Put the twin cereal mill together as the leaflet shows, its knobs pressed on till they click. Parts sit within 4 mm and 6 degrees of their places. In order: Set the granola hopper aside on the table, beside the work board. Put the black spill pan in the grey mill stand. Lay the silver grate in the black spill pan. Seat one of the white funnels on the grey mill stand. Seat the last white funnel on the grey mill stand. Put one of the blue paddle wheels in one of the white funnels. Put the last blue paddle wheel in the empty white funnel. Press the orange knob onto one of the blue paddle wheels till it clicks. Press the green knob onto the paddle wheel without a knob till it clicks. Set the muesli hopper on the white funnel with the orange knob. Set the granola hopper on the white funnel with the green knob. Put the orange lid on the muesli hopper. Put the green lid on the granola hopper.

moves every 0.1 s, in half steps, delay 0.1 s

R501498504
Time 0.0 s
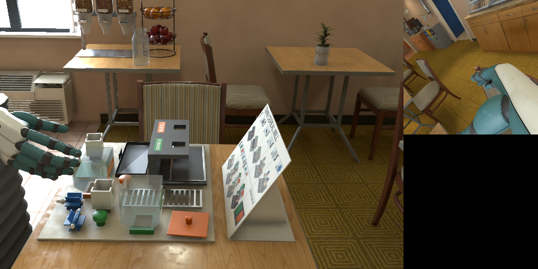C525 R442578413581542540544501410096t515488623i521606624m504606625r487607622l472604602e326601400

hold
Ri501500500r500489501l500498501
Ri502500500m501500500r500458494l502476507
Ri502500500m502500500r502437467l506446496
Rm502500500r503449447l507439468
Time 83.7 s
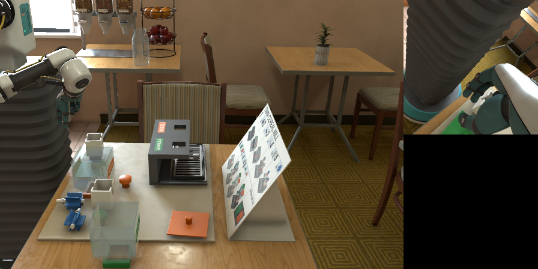C525 R387635564487599494455499589024t515527625i524567626m506567625r490540566l478539560e334597519

hold
R506506517503504495500t500489500i500511500m500511500
R511514532507508489500t500477500i500522500m500523500
R514524550513512481500t500470500i500529500m500530500
R516530562515516476500
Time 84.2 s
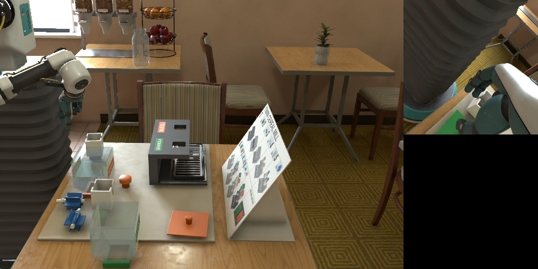C525 R389638570494600499460498591065t515507625i524587626m506588626r490540566l478539560e332600521

R519534570517518475500
R519532570517518475500
R521534569517518474500
R521534569515516474500
R519532565515516476500
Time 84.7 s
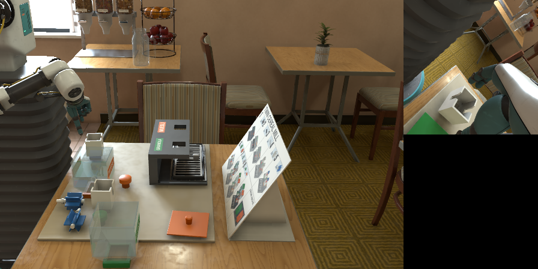C525 R395647587517598513473492596088t515495625i524598626m506599626r490540566l478539560e323615535

R517528560514514479500
R513522546511512484500
R509516533507508489500
R506508517503504495500
R502502508501502497500
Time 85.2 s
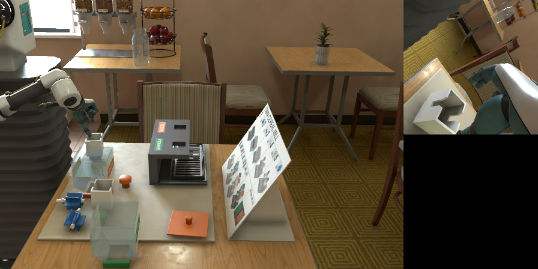C525 R398653598531593519481487597088t515495625i524598626m506599626r490540566l478539560e316624551

hold
hold
R504516505
R506536506
R509550508500498500500
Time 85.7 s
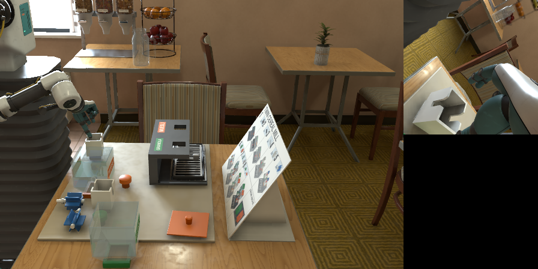C525 R399656598531593519481487597088t515495625i524598626m506599626r490540566l478539560e315626555

R510550505
R508542506
R506530504
R503516503
hold
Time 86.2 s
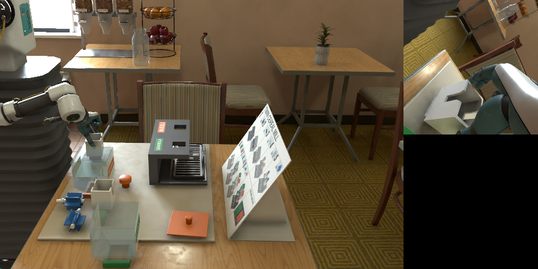C525 R401666599531593519480487597088t515495625i524598626m506599626r490540566l478539560e316628562

hold
Rt500505500i500496500m500495500
Rt500511500i500490500m500489500
Ri500490500m500489500
Rt500500499i500502500m501500500
Rt500509500i499497500m500496499r500500499l501500499
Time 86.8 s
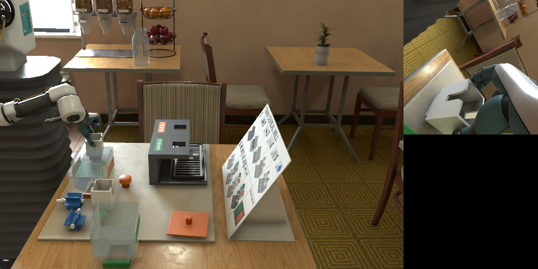C525 R401666599531593519480487597069t515504625i524589626m506589626r490540566l478539560e316628562

Rt501526498i499488499m500488498r500500497l501500497
Rt503541493i498479498m499479496
Rr500500497l501500497
Rt502536494i499482499m500481497r500500497l501500498
Rt501530495i500485499m500484498l500500498
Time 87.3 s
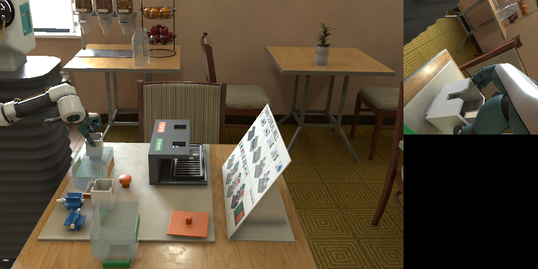C525 R401666599531593519480487597064t515508625i523588625m506588625r490540562l479539556e316628562

Rt501524497i500487500m500487499r500500497l500500498
Rt501520498i499490500m500489499l500500498
Rt501517499i499492500m500490499r500501497l500501498
R501494502t500514499i499493500m500492499l500501498
R501474502t500513499i500494500l500501498
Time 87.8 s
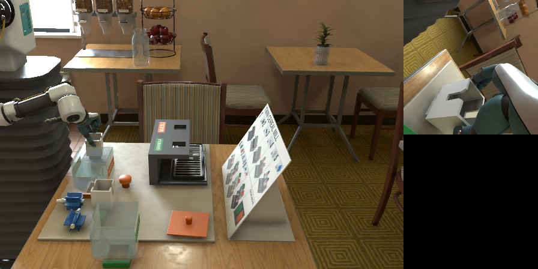C525 R401666599531593519480487597066t515507625i524587626m506587625r491541558l479540553e316628562

R501450502t500515499i500493500r499501499
R501424502t500516499m500491499r499501499l500501499
R503406503l500501499
R518398505500502500500r500501499
R539404504
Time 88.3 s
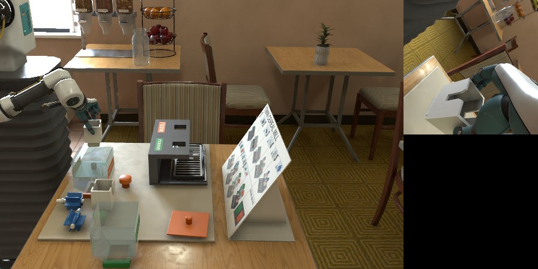C525 R402647599532593519481487597066t515507624i524587626m507587625r490542556l478542551e320625552

R568422507500504500500
R592440510500504500500
R605456512500504500500
R609466511500506500500
R609472511499506498500
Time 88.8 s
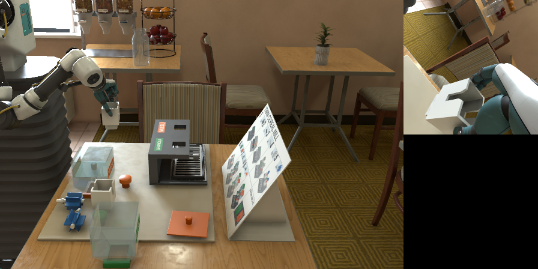C525 R424633600532593518484487598066t515507624i524587626m507587625r490542556l478542551e347627562

R609476511497506499500
R609478511497506499500t501515499m499492499r500501500
R609478511499506498500
R608480509499506498500
R610480508499506498500
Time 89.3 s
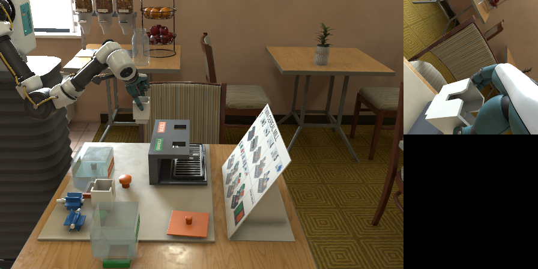C525 R453628602533593516489487599066t515506624i524587626m506587625r490543556l478542551e372619576

R608480509499506498500
R606484509499506496500
R600498509499506496500
R589512507
R554526503497504499500
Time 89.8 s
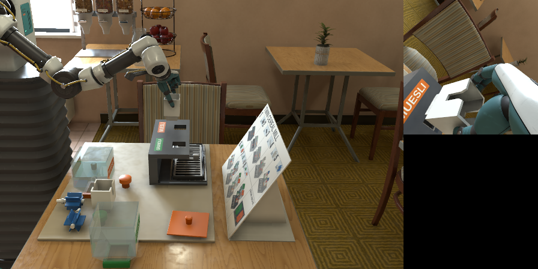C525 R480627604534593514493487599066t515506624i524587626m506587625r490543556l478542551e392601583

R523532501
R503526501
hold
hold
hold
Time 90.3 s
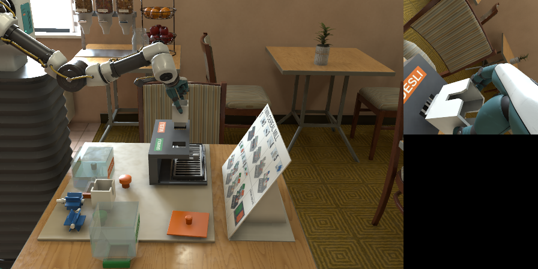C525 R483632604534593513494488599066t515506624i524587626m506587625r490543556l478542551e394599584

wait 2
R496496501
R494496500
hold
Rt500514499m500492499
hold
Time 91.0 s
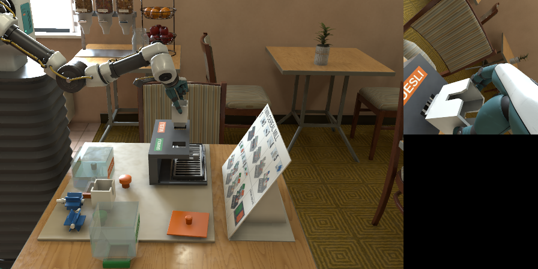C525 R482632604534593513494488599066t515506624i524587626m506587625r490543556l478542551e393600584

hold
R497500505501498497500
R499508509503496497500
R498524507t499513500i499495500m500493500
R497534505
R497536503
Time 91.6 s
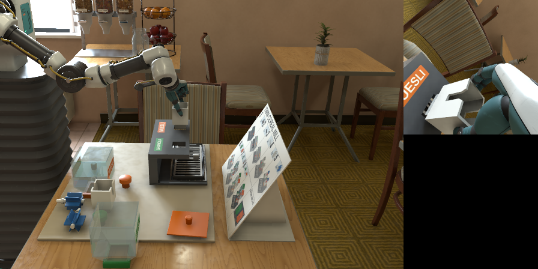C525 R483637604535592515492487599066t514506624i523587625m506587625r490543556l478542551e393600584

R497528503t500514500i500494500m500493499
R496514501t501516499m500492499
Rt501517499i500493500m500491499
Rt501518499
Rt501517499
Rt501512500i499495500m500493499
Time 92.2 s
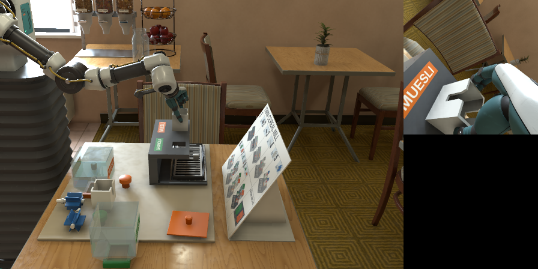C525 R482641604535592515492487599067t514506624i524588625m506588625r490543556l478542551e392601584

Rt500504500i500498500m500498500
Rt500499500i500501500m500501500
Rt500497500i500503500m500503500
Rt500495500i500505500m500505500
Rt501491500i500509500m500509500r500498503l500498504
Rt501493500i500507500m500507500r500497504l500499503
Rt501497500m500504500r500498506l501498506
R499494503
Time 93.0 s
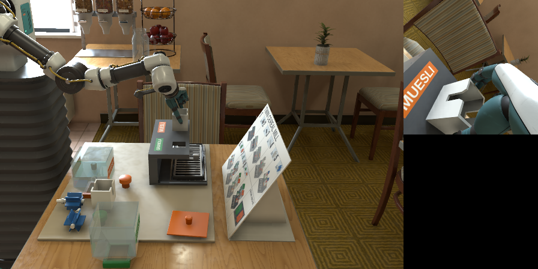C525 R482641604535592515492487599085t515496624i524597626m507597625r490540559l478540554e392601584

R496476501l500500503
R491456497500502500500r500500502l500500502
R482438485498506501500r500500502l500500502
R475438470499512503500t500503500i500496500m500496500r500500503
R473456450498522507500t500508501i500497501r500500501
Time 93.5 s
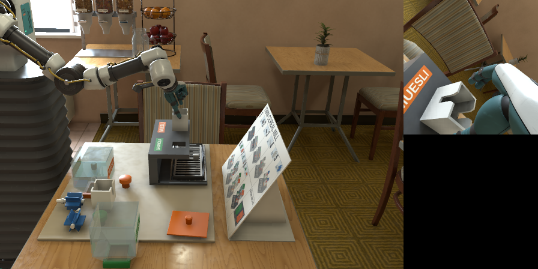C525 R480632602535593513495488599085t515497624i524597626m507597625r490540564l478539559e390603581

R470486434497532509500t500503500i500497500m500497500r500500501
R471502425495536510500t500509501i500496500m500496500
R471508425495536510500t500498500i500499500m500500499
R472508427496536512500i500501500m500501500
R471508425496538512500
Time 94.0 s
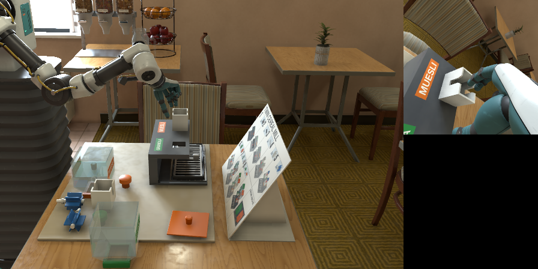C525 R473630584530595501524491597074t515503625i524592626m506592625r490540566l478539559e381610570

R471508425495538510500t500498499
R472508427495536510500
R472508427495536510500
R474508427495536510500
R471508425495536510500
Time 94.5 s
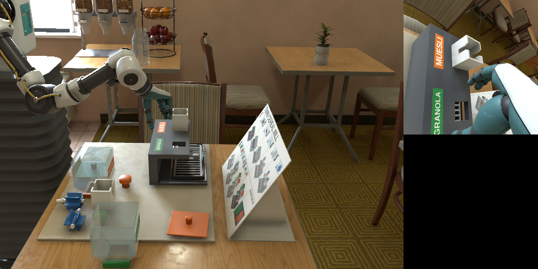C525 R466633564519598489555499584078t515500624i524593626m506594625r490540566l478539559e372613559

R469510424494538508500
R464510421494538506500
R461512420495538504500
R457512415494538500500
R454516416493538498500
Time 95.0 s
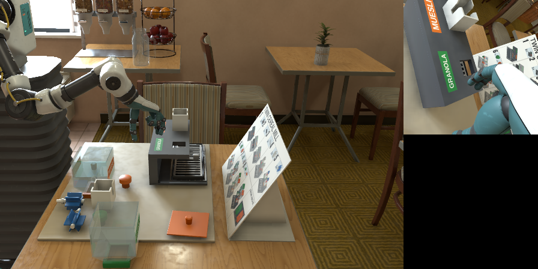C525 R457637543508598481579506561078t515500624i524593626m506594625r490540566l478539559e360613545

R452516417492538496500
R450516418494538494500
R448516418494536494500
R445520423495536491500
R441526429498536488500
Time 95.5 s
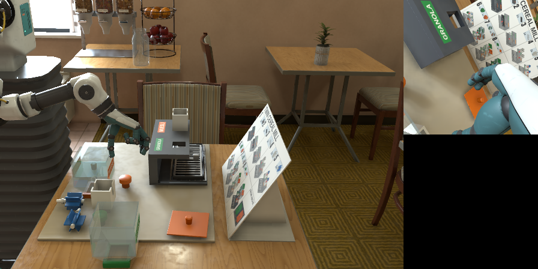C525 R444642521504596474595504531078t515500624i524593626m506594625r490540566l478539559e339606528

R438532440501534485500
R439534461508528480500
R444536483511522477500
R457530497513512481500
R470524506510508486500
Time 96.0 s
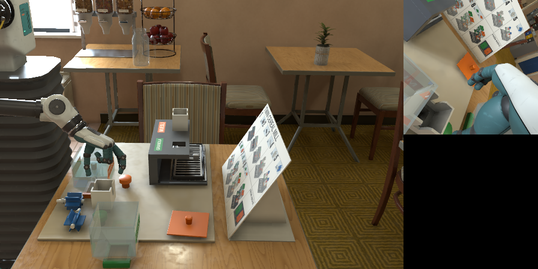C525 R430651510513596477599488507078t515500624i524593626m506594625r490540566l478539559e320590515

R485510507506504492500
hold
hold
hold
hold
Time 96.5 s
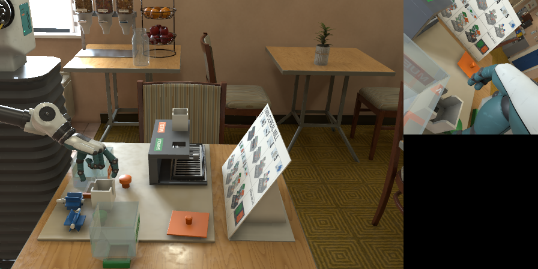C525 R427653511518596480598483504078t515500624i524593626m506594625r490540566l478539559e317589515

hold
R503498501
hold
hold
hold
R500516500
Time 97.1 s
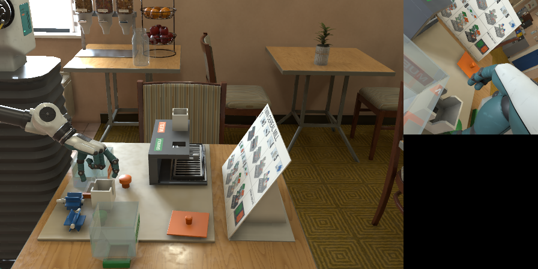C525 R427653510518596480598483504078t515500624i524593626m506594625r490540566l478539559e318589515

R501536497501498502500
R505548496
R506546498
R504540499
R504532499
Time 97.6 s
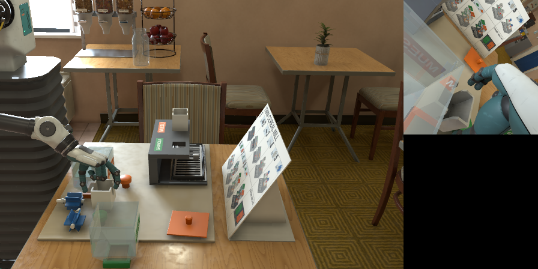C525 R428664509517597481599483505078t515500624i524593626m506594625r490540566l478539559e318603524

R503516501
hold
hold
Rt500507500i500496499m500494500
Rt500513500i500490499m500488500
Rt500513500i500490500m500488500
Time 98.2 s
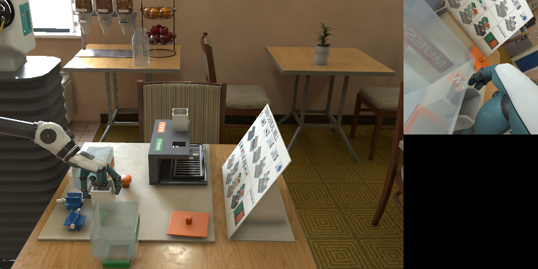C525 R428667509517597480598483505072t515504624i524591625m506591625r490540566l478539559e319606526

Rt500504500i500498500m500498499
Rt501516499i500492500m500493499r500500499l501500499
Rt502529495i499486499m499487497r500500497l501500497
Rt503537491i499481498m499481496
Rt502532492i499483498m499484496r500500497
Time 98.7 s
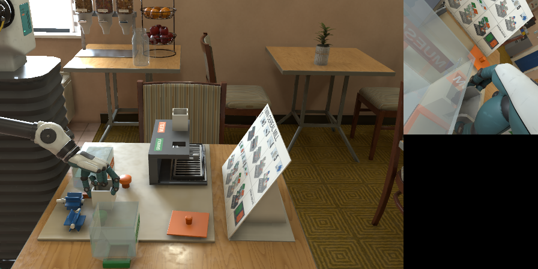C525 R428667509517597480598483505053t515514624i524583625m506583625r490540564l479539558e319606526

Rt502530493m500484497r500500497l500500498
Rt501524495i499486499m500487498l501500498
Rt501519497i499489499m500489498r500500497l501501498
R501494502t500512498i499493499m500493499r500500497l500501498
R503472501t500510499i499495500m500495500l500500498
R511448501t500508499i500496500r500501498l500500498
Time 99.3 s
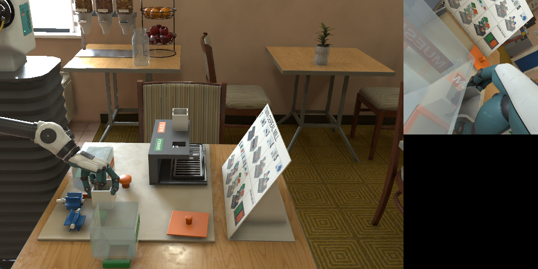C525 R428666509517597480599483504054t515513624i524582625m506582625r491540559l479540554e319604525

R534428495t500509499l500501498
R561422495t500513499i500494500m500493499
R579420504t501516498i499492499m500492498r499501499
R584420519l500501499
R580422537501500502500r499501499
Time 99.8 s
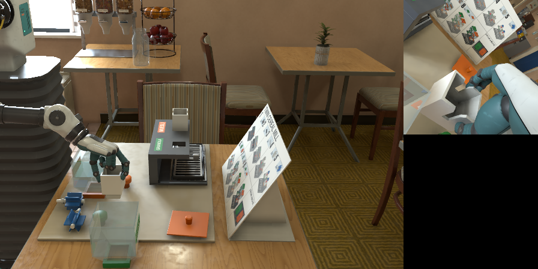C525 R441649508517597480599483505054t515513624i524582625m506582625r490541557l479541551e331603524

R572420554r500501499
R564418565503500501500i500493500r500502499
R557418572503500503500
R555422577503500503500
R556430581503500503500
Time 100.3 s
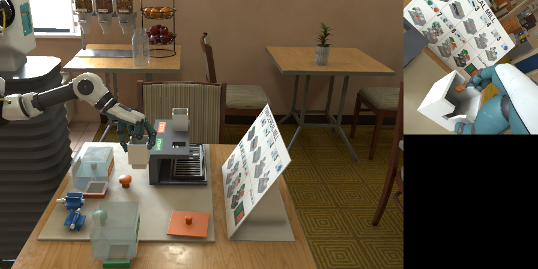C525 R459629523515597482599486504054t515513624i524582626m507582625r490543556l478542551e355612539

R558452586503500503500
R561474596503498501500
R558504599503496501500
R553524598503496501500
R546538590503496501500
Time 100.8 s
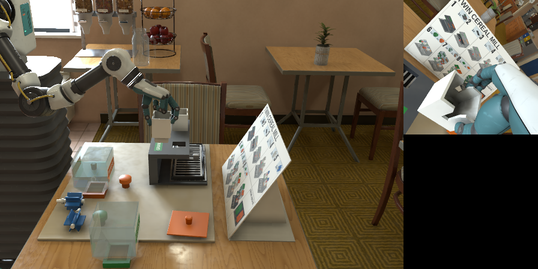C525 R474623546513598485599488506054t515513624i524582626m507582625r490543556l478542551e375614566

R542544583500496500500
R531538563500496500500
R521526544
R509512522
hold
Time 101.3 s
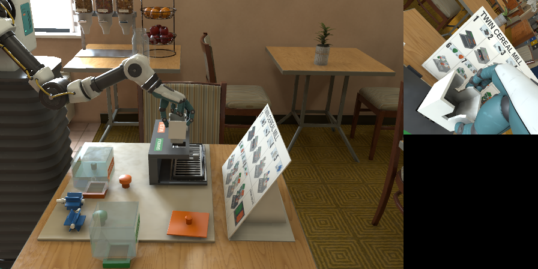C525 R483633562513598487599488508054t515513624i524582626m507582625r490543556l478542551e380614579

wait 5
R496496501
hold
hold
hold
R499498503499502498500
R499500503499504496500
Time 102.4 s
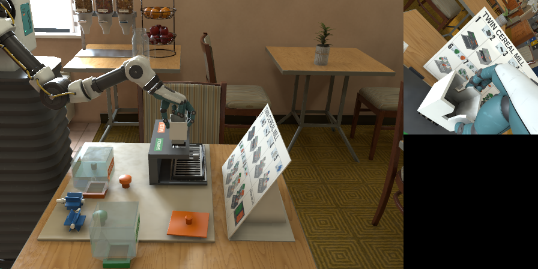C525 R483633563513598487599488508054t515513624i524582626m507582625r490543556l478542551e379614579

R499502503498504494500
R498502501498504494500t502515498i499493499m500493499
R498516501
R498532501
R498538501
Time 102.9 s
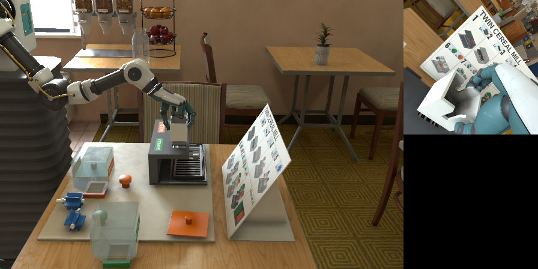C525 R484636562516598485599485505054t516513624i524582625m507582625r490543556l478542551e377616580

R498530501
R499514503
R497502503
hold
hold
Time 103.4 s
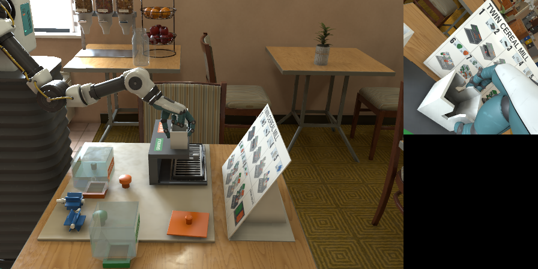C525 R484642562516598485599485505054t516513624i524582625m507582625r490543556l478542551e376617580

Rt500512499i499495500m500495500
Rt500504500i500498500m500498500
Rt500499500i500501500m500501500
Rt500497500i500503500m500503500
Rt500495500i500505500m500505500
Rt500489500i500510500m500510500r500498504l500498504
Rt500491500i500507500m500507500r500499503l500499503
Rt499495500i500503500r500498507l501498506
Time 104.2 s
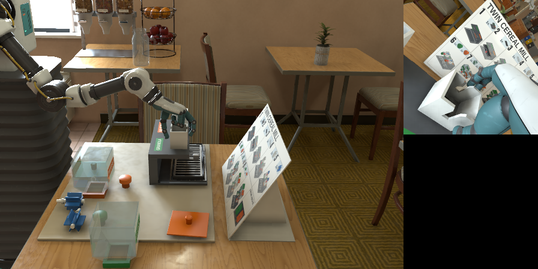C525 R483642562516598485599485505074t516503625i524592626m507592625r490542559l478540553e376617580

R499492503r500499504l500499503
R497476503r500500504l500500503
R493456504r500500502l500500502
R479440494501502504500r500500502
R465440478502502508500t500505500i500495500m499494500r500499503l501499502
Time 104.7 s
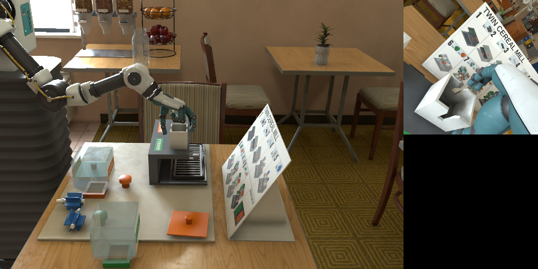C525 R482635562515598485599486505075t515502625i524592626m507592625r490541564l478540558e377616580

R446468452506502511500t500511500i500489500m499488500
R433504431509502516500t500511500i500489500m500488500
R427524419512504517500t500510500i500489500m500488500
R426526417512504517500t500510500i500488500m500488500
R427528419510502518500t500509500i500488500m500488500
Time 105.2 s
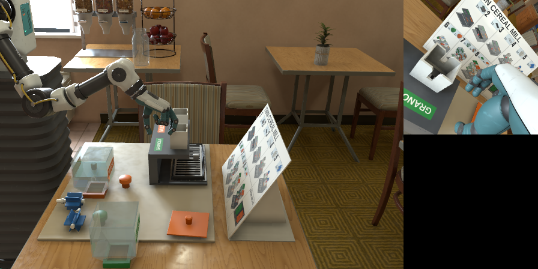C525 R465635545502600493600498502044t515516625i524576626m506575626r490540566l479539559e367617560

R428528421510502518500t500510500i500487500m500488500
R428528421510504518500t500510500i500494500m500494500
R428528421510504518500t500504500i500498500m500499500
R428526421512502517500t501509497i499494498m500494498r500500499l500500499
R427528419513502519500t500504500i500498500m500498500r500499500l500500501
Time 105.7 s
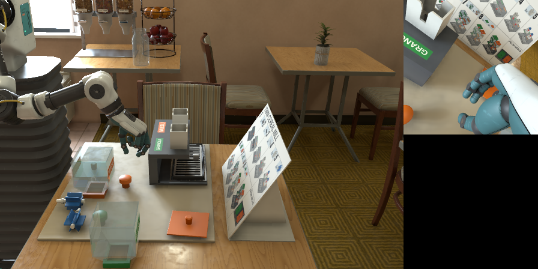C525 R447644525487599502599513500021t515528624i523564625m506564625r490540566l479539559e352609535

R427528419511504520500t500508498i500495499m500496499r500500499l500501500
R428528421510504518500t501515496i499493498m500494497r500500497l501501498
R427528419510504518500t500501500i500499500m500499500r500501500l501500500
R430528420512504517500t499495502i501504501m500503501r500500501
R433526425509502516500t499491503
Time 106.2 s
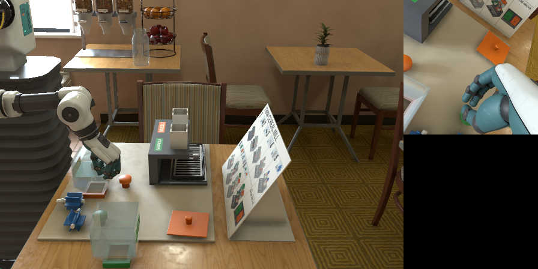C525 R427652504471595513596529499009t515536623i523560625m506560624r490540565l479539559e341595519

R437524430509502514500l500500501
R451520447506502511500
R465512463505502509500
R482504483
R492498496
